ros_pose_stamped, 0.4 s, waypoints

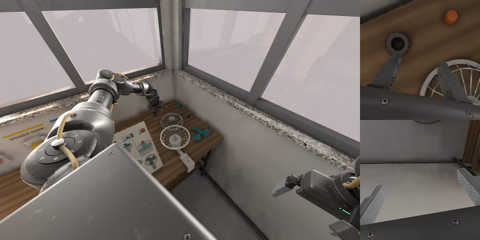R 357 -151 335, 0 0 -100, 0 100 0, 110. L 584 675 82, 37 30 -88, 62 -78 0, 57. Base. Head 40 45. Camera 115 53 710, 55 45 -70, 64 -77 0
right_pose: {position: {x: 0.3571, y: -0.1510, z: 0.3354}, orientation: {x: 0.001, y: 1.000, z: 0.000, w: 0.000}}
right_gripper: {position: 0.1100}
left_pose: {position: {x: 0.5839, y: 0.6746, z: 0.0817}, orientation: {x: -0.915, y: -0.320, z: -0.231, w: 0.083}}
left_gripper: {position: 0.0569}
base: {forward: 0.0000, left: 0.0000, turn_left: 0.000}
head: {pan: 0.691, tilt: 0.779}

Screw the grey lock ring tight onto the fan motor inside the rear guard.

right_pose: {position: {x: 0.3558, y: -0.1521, z: 0.3363}, orientation: {x: 0.001, y: 1.000, z: 0.001, w: 0.000}}
left_pose: {position: {x: 0.5844, y: 0.6728, z: 0.0831}, orientation: {x: -0.915, y: -0.319, z: -0.232, w: 0.082}}
base: {forward: 0.0001, left: 0.0000, turn_left: 0.063}
